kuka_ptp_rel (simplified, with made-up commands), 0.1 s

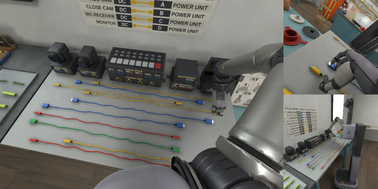R joints 130 43 -10 90 142 73 15, 310 -424 49, -8 -19 -98, -93 36 1, 24, tips 13 13 91, 14 62 92, 6 36 63, -8 34 55. Torso joints 825. Base. Head -10 59. Camera 118 -15 622, 51 -9 -86, -17 -98 0

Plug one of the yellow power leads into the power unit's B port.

PTP_REL {A1 -0.05, A2 0.01, A3 0.03, A4 -0.07, A5 0.01, A6 0.03, A7 -0.03}
GRIP(16.8)
SET_index({index_x 0.3, index_y -1.4, index_z 0.3})
